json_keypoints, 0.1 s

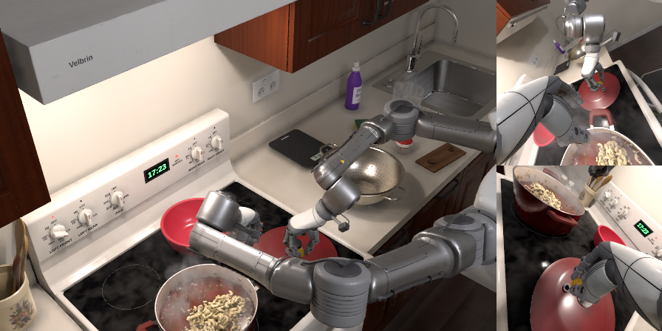R 498 282 90, 0 0 -100, 74 67 0, 10, tips 16 34 134, 26 57 135, 6 63 135, -11 47 60. L 515 485 245, 0 0 -100, -33 94 0, 56, tips 13 -15 134, 26 -87 135, 7 -87 135, -11 -43 71. Base. Camera -188 1194 1248, 56 -57 -60, -72 -69 -1
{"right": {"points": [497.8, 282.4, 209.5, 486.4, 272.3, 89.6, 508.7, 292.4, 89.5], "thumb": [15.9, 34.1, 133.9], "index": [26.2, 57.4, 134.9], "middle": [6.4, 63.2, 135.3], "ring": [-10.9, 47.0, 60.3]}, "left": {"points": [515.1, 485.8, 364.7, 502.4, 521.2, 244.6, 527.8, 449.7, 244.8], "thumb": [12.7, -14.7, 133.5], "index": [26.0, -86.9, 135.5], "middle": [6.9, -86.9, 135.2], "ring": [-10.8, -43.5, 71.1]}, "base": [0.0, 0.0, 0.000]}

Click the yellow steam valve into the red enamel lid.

{"right": {"points": [497.8, 282.7, 209.6, 490.1, 275.9, 89.6, 504.9, 289.2, 89.5], "thumb": [11.9, 52.1, 127.9], "index": [24.2, 51.0, 132.5], "middle": [6.3, 50.0, 129.2], "ring": [-11.6, 47.1, 60.1]}, "left": {"points": [515.1, 485.6, 364.7, 502.4, 521.1, 244.7, 527.7, 449.8, 244.8], "thumb": [12.9, -14.7, 133.5], "index": [26.0, -87.1, 135.5], "middle": [6.2, -87.2, 135.7], "ring": [-10.8, -43.6, 70.6]}, "base": [0.0, 0.1, 0.000]}
